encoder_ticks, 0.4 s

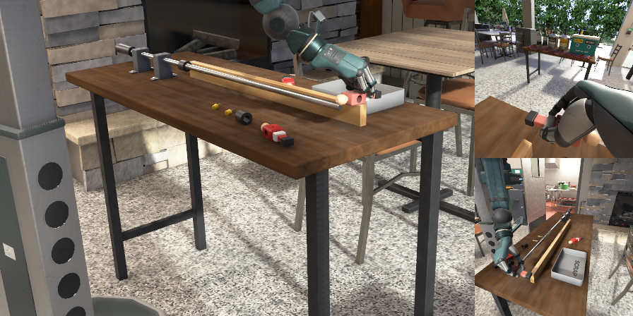R joints 65 82 73 -24 49, 392 -617 91, 56 -12 -82, -20 -98 1, 12, tips 15 27 124, 16 63 124, 7 45 63. Torso joints 900. Base. Camera -785 -1286 442, 70 62 -34, 65 -76 -6
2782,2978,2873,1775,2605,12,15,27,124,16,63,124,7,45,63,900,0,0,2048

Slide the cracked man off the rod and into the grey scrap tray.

2688,2914,2894,1866,2457,0,15,30,124,16,61,124,7,45,65,900,0,0,2048
